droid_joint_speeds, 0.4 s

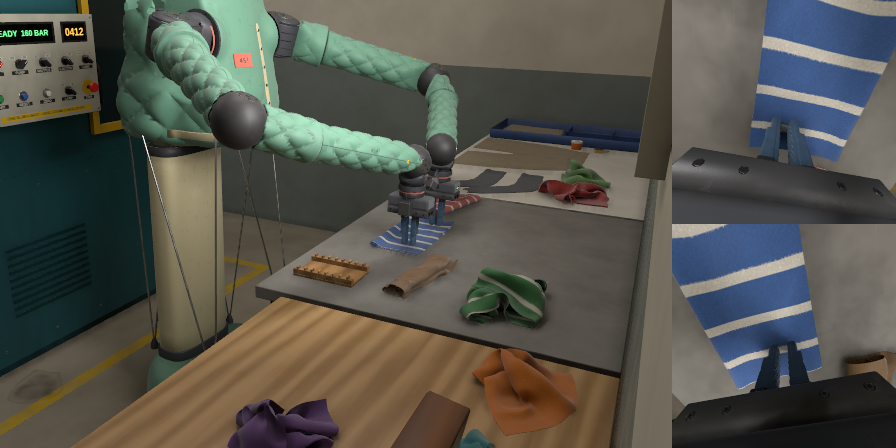R joints 75 35 -99 101 73 -75 -21, 729 -91 821, 0 0 -100, 100 0 0, 12. L joints 73 36 -97 101 72 -76 -22, 730 96 821, 0 0 -100, -100 0 0, 12. Torso joints 755. Base. Camera 1350 -1549 1393, -47 82 -32, 86 51 2

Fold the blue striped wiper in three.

[-0.01, 0.00, 0.00, -0.01, -0.01, 0.01, 0.00, 0.89, -0.01, 0.00, 0.00, -0.01, -0.01, 0.01, 0.00, 0.90, 0.000, 0.000, 0.000, 0.000]
